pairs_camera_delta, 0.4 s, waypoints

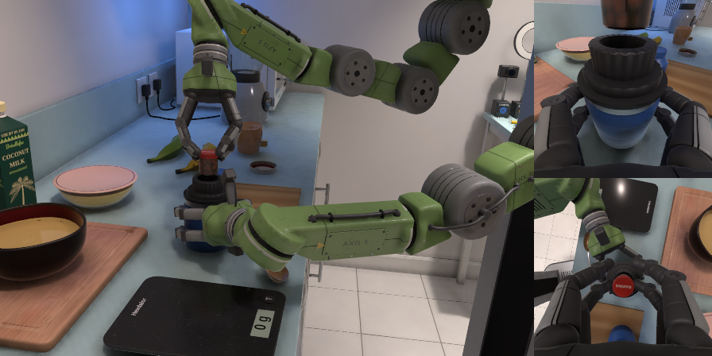R -100 -46 858, -1 99 -12, -100 -2 -8, 22, tips 18 -19 147, 18 19 147, -18 22 147, -18 -22 147. L -109 69 922, -46 -5 89, 88 -12 45, 72, tips 18 44 146, 18 -45 147, -18 -48 147, -18 46 146. Base. Camera 437, 4 -94 -34

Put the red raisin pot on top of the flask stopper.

R: position x=-1 y=+5 z=+1 rotation rx=+0.1 ry=+0.6 rz=+0.2 grip=+1 thumb thumb_x=+0 thumb_y=+0 thumb_z=+0 index index_x=+0 index_y=+0 index_z=+0 middle middle_x=+0 middle_y=-20 middle_z=-7 ring ring_x=+0 ring_y=+20 ring_z=-7 | L: position x=+1 y=+0 z=+0 rotation rx=+0.2 ry=-0.1 rz=+0.1 grip=-14 thumb thumb_x=+1 thumb_y=-28 thumb_z=-6 index index_x=+1 index_y=+47 index_z=-15 middle middle_x=+1 middle_y=+48 middle_z=-14 ring ring_x=+1 ring_y=-47 ring_z=-12 | base forward=+0 left=+0 turn_left=+0.0
